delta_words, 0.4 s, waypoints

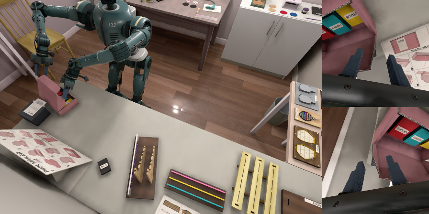R -776 817 802, -25 75 -61, 96 27 -7, 42. L -573 815 639, -52 74 -42, 34 -27 -90, 47. Base. Camera 976, 0 83 56, 100 -1 0

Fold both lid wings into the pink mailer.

R left 7 down 21 near 18 tipleft 1 close 42 L left 15 down 21 near 11 tipaway 0 close 47 B500500500
